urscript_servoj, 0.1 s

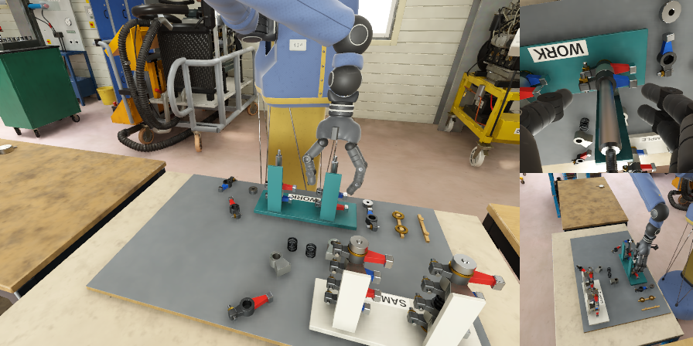R joints 110 18 -118 113 -67 -5 120, 724 -18 128, 24 -6 -97, 46 89 6, 86, tips 0 -55 177, 15 54 178, -15 53 178. Torso joints 689. Base. Camera 1342 -215 525, -86 0 -51, 1 100 -1
servoj([1.9188, 0.3112, -2.0598, 1.9702, -1.1734, -0.0801, 2.0957])
rq_move(111)
set_thumb([0.000, -0.055, 0.177])
set_index([0.015, 0.054, 0.178])
set_middle([-0.015, 0.053, 0.178])
set_torso([0.689])
set_base([0.000, 0.000, 0.0000])

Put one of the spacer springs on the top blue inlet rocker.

servoj([1.9205, 0.3105, -2.0580, 1.9689, -1.1760, -0.0763, 2.0953])
rq_move(110)
set_index([0.015, 0.053, 0.178])
set_middle([-0.015, 0.054, 0.178])
set_base([0.000, 0.000, 0.0002])
